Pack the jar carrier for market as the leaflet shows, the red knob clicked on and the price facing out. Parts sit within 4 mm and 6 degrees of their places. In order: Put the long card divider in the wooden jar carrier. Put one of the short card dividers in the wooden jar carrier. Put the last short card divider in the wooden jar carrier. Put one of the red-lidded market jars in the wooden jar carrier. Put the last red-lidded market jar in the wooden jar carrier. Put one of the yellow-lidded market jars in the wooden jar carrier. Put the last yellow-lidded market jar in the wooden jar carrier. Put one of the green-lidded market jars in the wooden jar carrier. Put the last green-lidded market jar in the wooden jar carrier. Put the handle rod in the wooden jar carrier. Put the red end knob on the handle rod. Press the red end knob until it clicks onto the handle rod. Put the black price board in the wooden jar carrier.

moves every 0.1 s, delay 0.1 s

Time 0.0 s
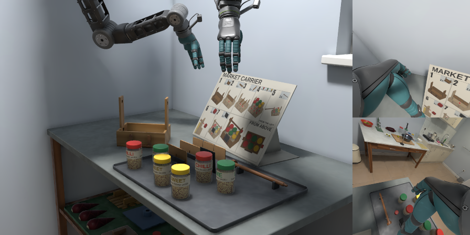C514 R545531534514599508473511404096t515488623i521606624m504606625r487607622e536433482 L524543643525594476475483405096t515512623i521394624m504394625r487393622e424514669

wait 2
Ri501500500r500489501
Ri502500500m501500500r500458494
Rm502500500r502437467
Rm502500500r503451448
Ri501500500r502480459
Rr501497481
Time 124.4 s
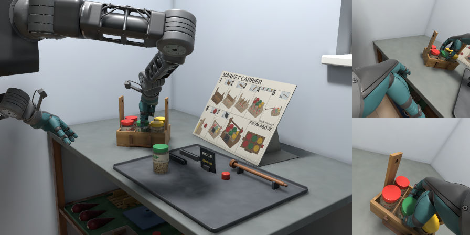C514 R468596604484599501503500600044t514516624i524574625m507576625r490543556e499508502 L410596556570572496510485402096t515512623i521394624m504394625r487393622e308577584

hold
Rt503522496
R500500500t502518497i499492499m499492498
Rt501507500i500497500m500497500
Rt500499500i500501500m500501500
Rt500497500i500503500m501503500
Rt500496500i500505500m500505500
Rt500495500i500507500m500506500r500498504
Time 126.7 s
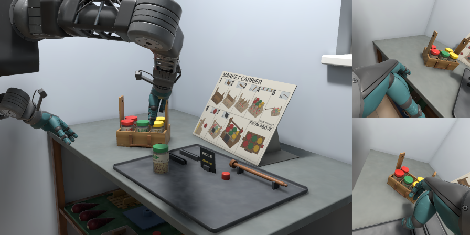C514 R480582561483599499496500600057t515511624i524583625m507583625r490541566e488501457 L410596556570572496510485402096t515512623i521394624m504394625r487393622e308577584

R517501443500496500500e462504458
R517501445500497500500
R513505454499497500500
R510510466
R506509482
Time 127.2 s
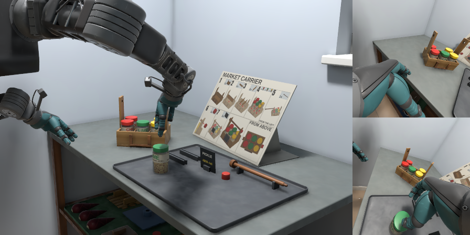C514 R487583535483599498490500600057t515511624i524583625m507583625r490541566e470502437 L410596556570572496510485402096t515512623i521394624m504394625r487393622e308577584

R503505493
hold
hold
hold
R499507501t500498500i500503500m500502500
R498515501501499500500
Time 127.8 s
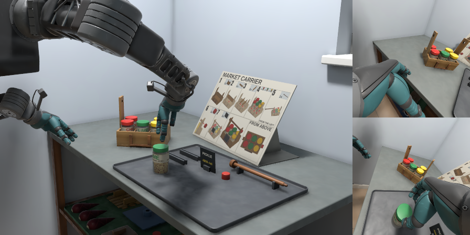C514 R489585532483598498490501599057t515511624i524583625m507583625r490541566e468502435 L410596556570572496510485402096t515512623i521394624m504394625r487393622e308577584

R498521501t500498500
R499523500
R499521500
R499517500
R499510500e507497506
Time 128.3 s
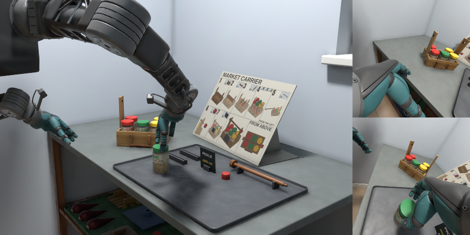C514 R488595532483599498489500599061t515509624i524585625m507585625r490541566e472502438 L410596556570572496510485402096t515512623i521394624m504394625r487393622e308578584

hold
hold
hold
hold
R500500500t500505500i500495500m500495500
hold
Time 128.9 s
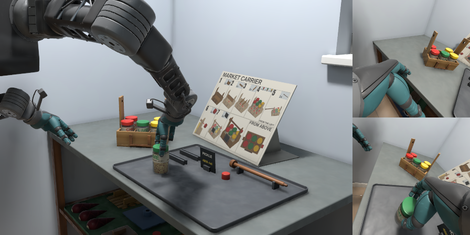C514 R488597532483599498489500599061t515509624i524585625m507585625r490541566e474501440 L410596556570572496510485402096t515512623i521394624m504394625r487393622e308577584

Rt500505500i500495500m500495500
Rt500504500i500495500m500495500
Rt500504500i500495500m500495500
Rt500499500i500495500m500495500
Ri500495500m499500500
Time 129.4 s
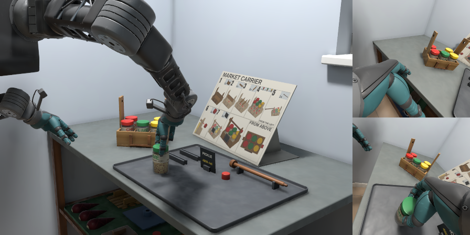C514 R488597532483599498489500599048t515513624i524576625m507576626r490541566e474501440 L410596556570572496510485402096t515512623i521394624m504394625r487393622e308577584

Rt500504500i500499500m500498500
Rt501514499i500497500m500495499r500500498
Rt501521497i499494499m500491498r500500497
R500494501t501521496i499491498m500490497r500500497
R500484502t501522496i499489498m499488497r500500497
R499472508500502500500r500500497
R498461518500505500500r500500497
